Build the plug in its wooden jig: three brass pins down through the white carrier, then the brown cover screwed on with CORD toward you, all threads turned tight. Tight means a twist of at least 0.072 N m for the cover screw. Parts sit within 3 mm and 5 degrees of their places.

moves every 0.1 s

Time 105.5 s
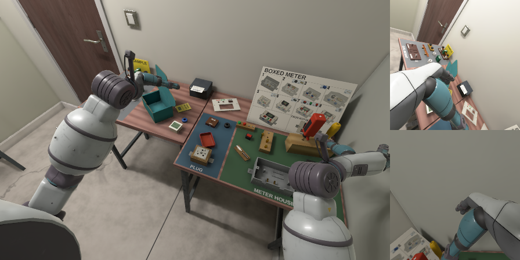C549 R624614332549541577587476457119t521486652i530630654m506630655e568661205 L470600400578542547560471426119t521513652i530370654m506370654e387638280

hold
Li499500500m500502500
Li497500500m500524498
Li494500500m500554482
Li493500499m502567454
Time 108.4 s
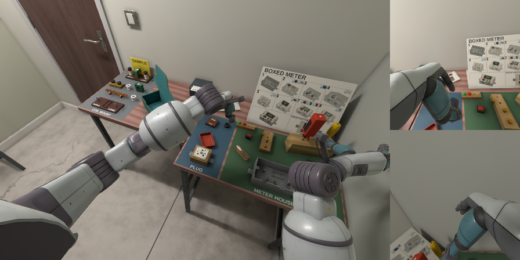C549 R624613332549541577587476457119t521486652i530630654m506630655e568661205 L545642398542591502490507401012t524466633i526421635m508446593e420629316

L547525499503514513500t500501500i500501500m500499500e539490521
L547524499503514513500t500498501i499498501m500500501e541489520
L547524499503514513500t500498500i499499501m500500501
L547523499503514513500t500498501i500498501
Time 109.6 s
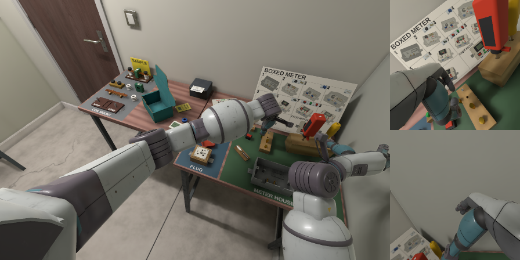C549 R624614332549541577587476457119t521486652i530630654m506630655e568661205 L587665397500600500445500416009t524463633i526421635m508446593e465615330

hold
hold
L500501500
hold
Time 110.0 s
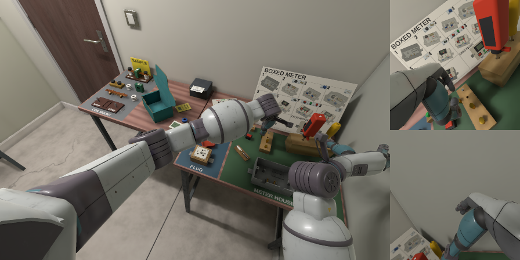C549 R624614332549541577587476457119t521486652i530630654m506630655e568661205 L587665397500600500445500416009t524463633i526421635m508446593e465615330

hold
hold
L498507500
L497515500
L497521500
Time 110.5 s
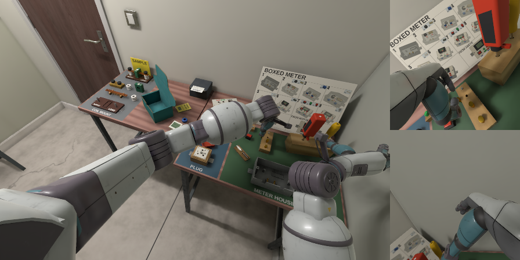C549 R624614332549541577587476457119t521486652i530630654m506630655e568661205 L586668397500600500446500416009t524463633i526421635m508446593e465617329

L499519501
L499515500
L499511500
L500505500
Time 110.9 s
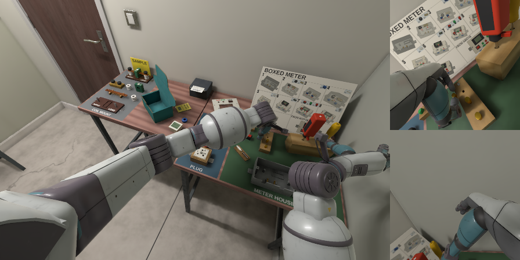C549 R624614332549541577587476457119t521486652i530630654m506630655e568661205 L586674397500600500445500416009t524463633i526421635m508446593e465619328

hold
hold
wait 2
Lt500497500i500504500
Lt500495500i500505500
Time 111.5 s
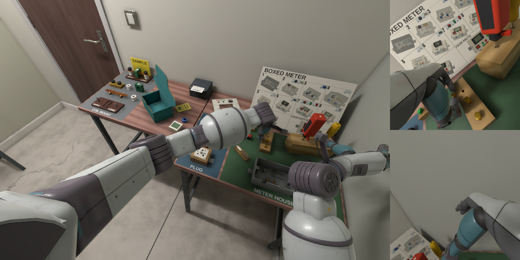C549 R624614332549541577587476457119t521486652i530630654m506630655e568661205 L586675397500600500445500416008t524462633i526422635m508446593e465619328

Li500505500
Lt500497500i501505500
Lt500498500i501505500
Lt500497500i501505500
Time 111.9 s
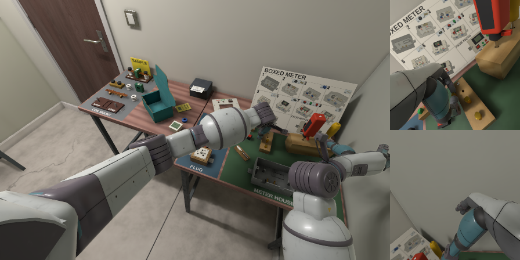C549 R624614332549541577587476457119t521486652i530630654m506630655e568661205 L586675397500600500445500416000t524458633i527428636m508446592e465619328

Lt500500499i500501499
Lt500498498i500503498m500500497
Lt501495497i501505497m500500496
Li501505497
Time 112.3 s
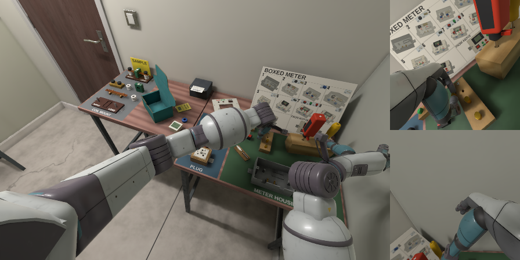C549 R624614332549541577587476457119t521486652i530630654m506630655e568661205 L586675397500600500445500416000t524457632i527429635m508446589e465619327

Lt501493498i501506498m500500496
Lm501500496
hold
Li501506497m500500496
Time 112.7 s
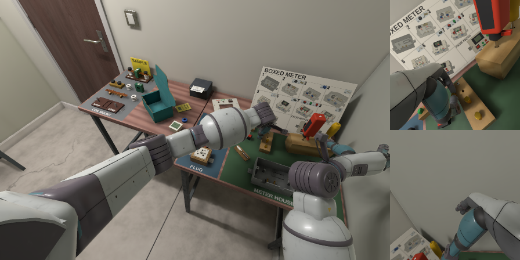C549 R624613332549541577587476457119t521486652i530630654m506630655e568661205 L586675397500600500445500416000t524457633i527429635m509446585e465619328

hold
L500496500m500500496
L500489500
L500482500m500499497e497493507
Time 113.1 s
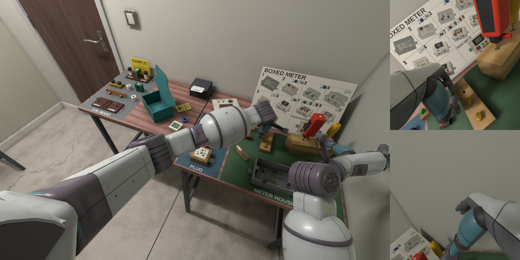C549 R624613332549541577587476457119t521486652i530630654m506630655e568661205 L586672397500600500445500416000t524457633i527429635m509446581e465618328

L500479500
L496476498
L490470495500502500500
L477472491500504500500
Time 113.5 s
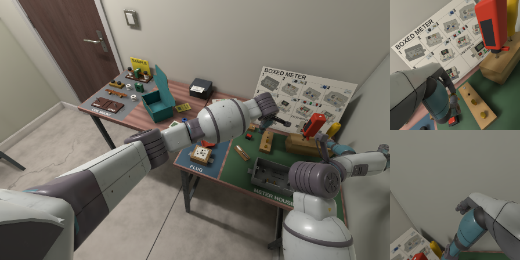C549 R624613332549541577587476457119t521486652i530630654m506630655e568661205 L583661395501600501444501417000t524457633i527429635m509445579e461616331

L461482485499506501500
L450493479499507501500e444504499
L447496477499508500500e439503497
L447497477499508500500
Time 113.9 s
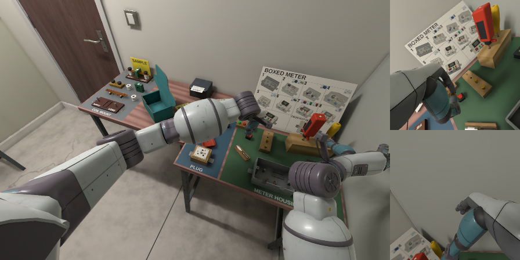C549 R624613332549541577587476457119t521486652i530630654m506630655e568661205 L564657387500600501436501423000t524457633i527429635m509445579e441617331

L447498477498508500500
L448497477498508500500
L448496478499508501500
L447497478499508501500
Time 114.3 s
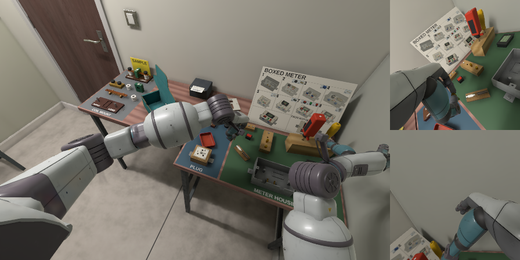C549 R624613332549541577587476457119t521486652i530630654m506630655e568661205 L542656378500600501428501431000t524457633i527429635m509445579e417617326

L447497478499508500500e442487486
L447497477498508500500
L447497477498508500500
L450500479499508500500
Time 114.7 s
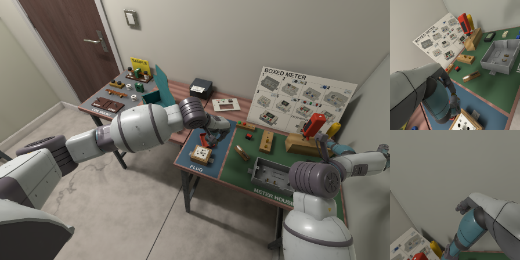C549 R624614332549541577587476457119t521486652i530630654m506630655e568661205 L521654369500600501420501439000t524457633i527429635m509445579e393611320

L454505481499507500500
L467511486499505501500
L483517493
L496516498
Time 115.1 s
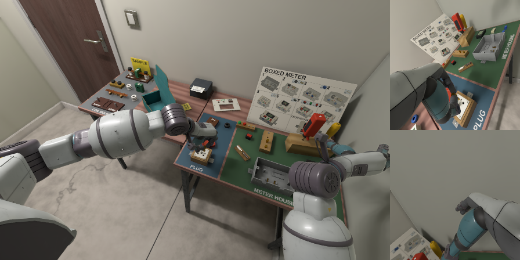C549 R624613332549541577587476457119t521486652i530630654m506630655e568661205 L510659364500600501417500444000t524457633i527429635m509445579e380607313

L501510500499500500500
hold
hold
L499500500
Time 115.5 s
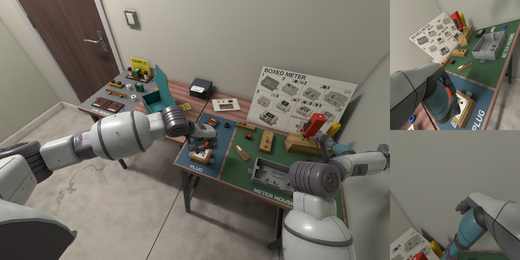C549 R624613332549541577587476457119t521486652i530630654m506630655e568661205 L510660364500600500417500444000t524457633i527429635m509445579e380608312

hold
hold
hold
L499504500
L498509500500500499500
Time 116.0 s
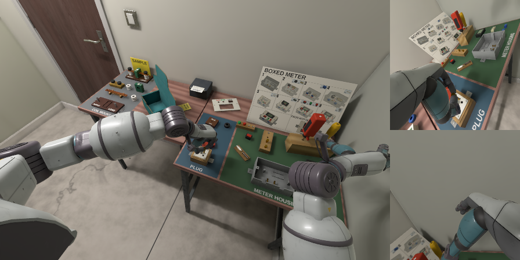C549 R624614332549541577587476457119t521486652i530630654m506630655e568661205 L509661364500600500417500444000t524457633i527429635m509445579e379608312

L498512500
L498511500
L499508500
L500507500
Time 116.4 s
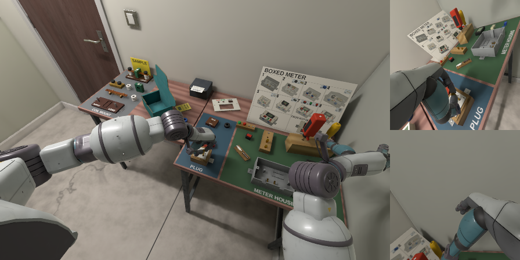C549 R624614332549541577587476457119t521486652i530630654m506630655e568661205 L509666364501600500417500444000t524457633i527429635m509445579e379610310

L500506500
L500505499
hold
L500501500
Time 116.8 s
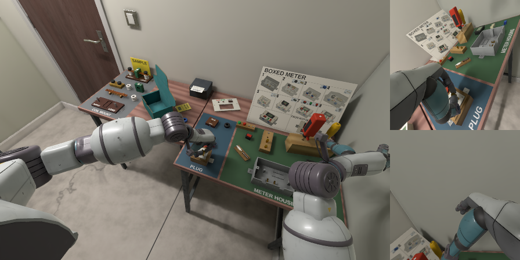C549 R624614332549541577587476457119t521486652i530630654m506630655e568661205 L509667364501600500417501444000t524457633i527429635m509445579e379610310

hold
hold
L500504500
L500509500
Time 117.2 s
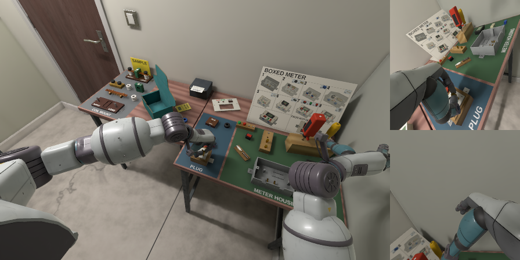C549 R624613332549541577587476457119t521486652i530630654m506630655e568661205 L509668364501600500417501444000t524457633i527429635m509445579e379610310

L500511500
L500509500
L500506500
L500505500
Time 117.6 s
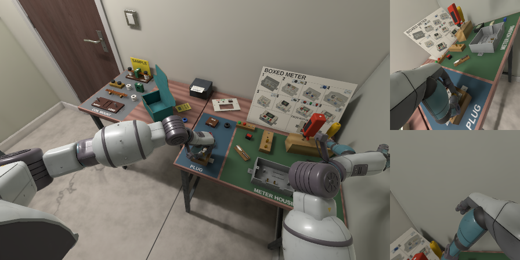C549 R624613332549541577587476457119t521486652i530630654m506630655e568661205 L509672364501600500417501444000t524457633i527430635m509445579e380612309

hold
hold
L500502501
hold
Lt502496499i501505498
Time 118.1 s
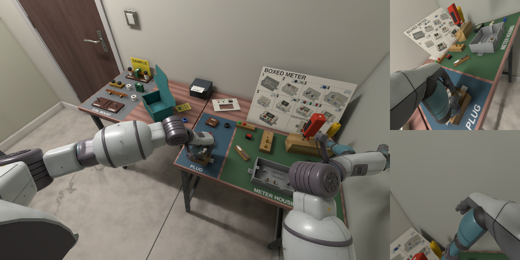C549 R624614332549541577587476457119t521486652i530630654m506630655e568661205 L509672364501600500417501444000t524457633i527430635m509445579e380612309

Lt500499499i500502499
L500502501500500500500t499500500i500499500
Lt499500500
Lt500501500i500498500
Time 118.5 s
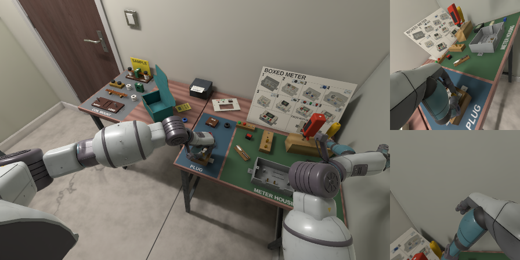C549 R624614332549541577587476457119t521486652i530630654m506630655e568661205 L509672364501600500417501444001t524458633i527429635m509445579e380612309

hold
Lt500503500i499496500
Lt500505500i499492501m500501504
Lt500505500i498491501m500500507
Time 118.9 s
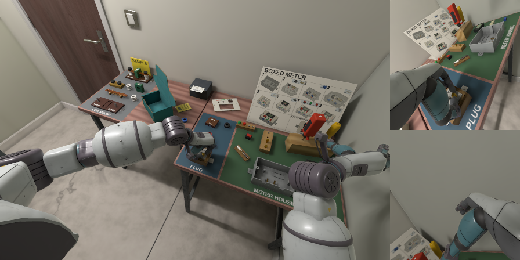C549 R624614332549541577587476457119t521486652i530630654m506630655e568661205 L509672364501600500417501444007t524462632i527424634m509445581e380612309

Lt501505501i499492502m500500507
Lt500501501m500500508
Li500498501m500500507
Lt500497499i500502500m500500504
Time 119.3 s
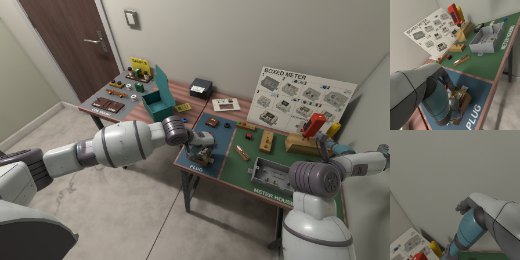C549 R624614332549541577587476457119t521486652i530630654m506630655e568661205 L509672364501600500417501444011t524464633i526420635m509446591e380612309

Lt500495498i500505499m500500498
Lt501494498i501507498
Lt501495498m500500496
Lt500502502i500497502m500500503
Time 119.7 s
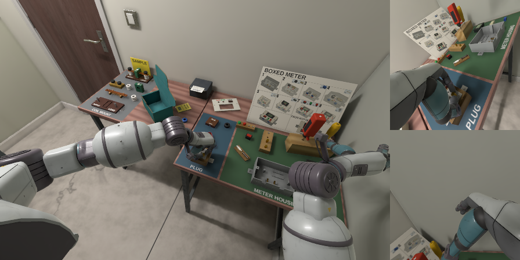C549 R624614332549541577587476457119t521486652i530630654m506630655e568661205 L509672364501600500417501444002t525459631i527426633m509446588e380612308

Li499495502m500501504
Lt499504503i499495502m500500505
Lt499503502i499497502
L500496500
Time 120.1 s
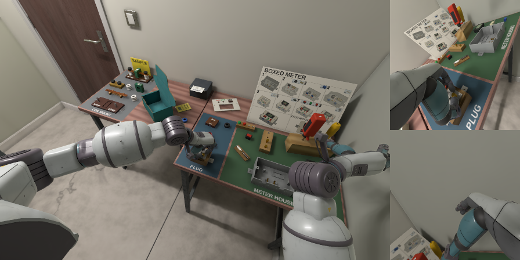C549 R624614332549541577587476457119t521486652i530630654m506630655e568661205 L509672364501600500417501444007t524461633i526422635m509446593e380612309

L500488500t499503501i499498501
L505478502t500501500e500491509
L512471503t500499499i500500499
L526477507500502500500
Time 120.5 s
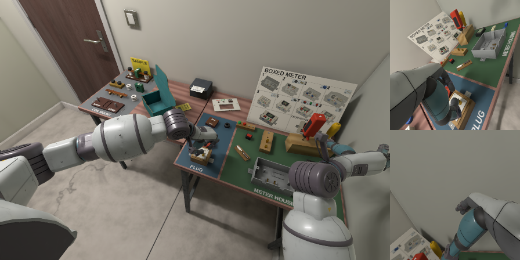C549 R624613332549541577587476457119t521486652i530630654m506630655e568661205 L512663365501600500417501444009t524463634i526421635m509446593e381609312

L540490511i500501500
L549500513500503500500
L552501514
L552501514500503500500
